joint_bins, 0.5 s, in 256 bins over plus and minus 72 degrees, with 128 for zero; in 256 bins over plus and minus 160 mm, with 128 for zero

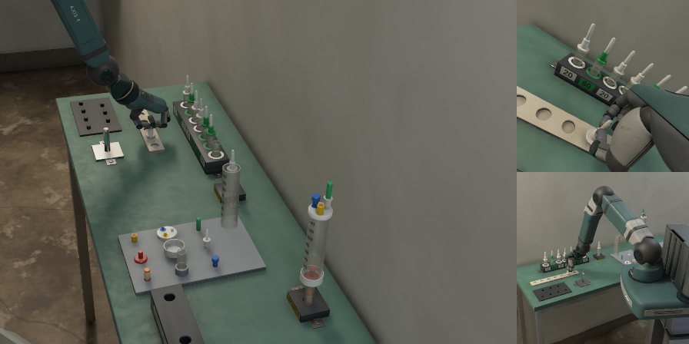R joints 61 57 103 -18 17, 367 -500 30, 17 5 -98, 28 -96 0, 0, tips 18 36 105, 19 54 107, 6 44 71. Torso joints 771. Base. Camera -1209 -820 980, 83 2 -56, 6 -100 6

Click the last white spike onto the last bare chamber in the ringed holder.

134 114 127 143 127 1 128 129 128 128 128 128 128 128 125 128 128 128 128
